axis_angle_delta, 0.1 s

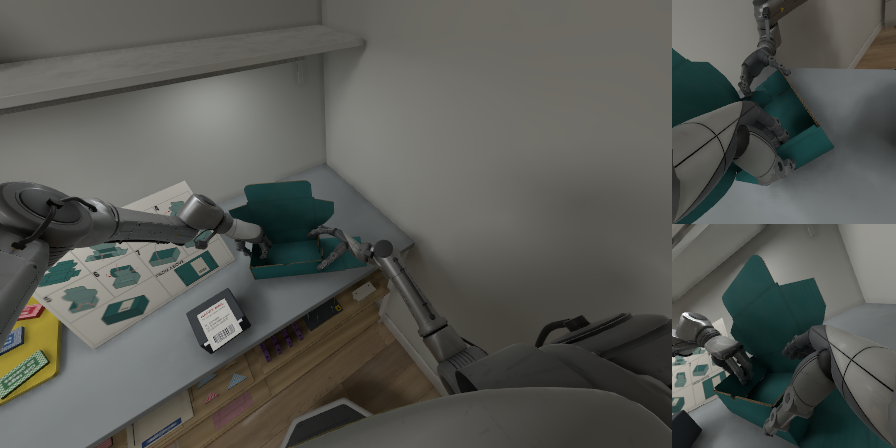R 601 -117 73, 12 93 -35, 98 -4 22, 99, tips 9 -9 133, 25 107 135, 9 107 135, -3 113 128. L 663 74 49, 1 2 -100, 16 99 2, 17, tips 16 -36 133, 25 -68 135, 7 -69 134, -11 -45 64. Base. Head -19 48. Camera 126 -25 723, 64 -22 -74, -32 -95 0

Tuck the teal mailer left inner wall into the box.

right position: 0.0 0.0 -1.2; rotation: 0.30 0.95 0.06 3.6; gripper: 9.6; thumb: 0.0 0.4 0.1; index: 0.0 0.0 0.0; middle: -0.3 0.1 0.0; ring: -0.8 -1.0 0.3
left position: 0.3 0.3 -0.1; rotation: 1.00 -0.07 0.00 4.1; gripper: 0.0; thumb: -0.1 -2.1 -0.8; index: -0.1 1.0 -0.3; middle: 0.0 1.1 -0.4; ring: 0.0 0.0 0.0
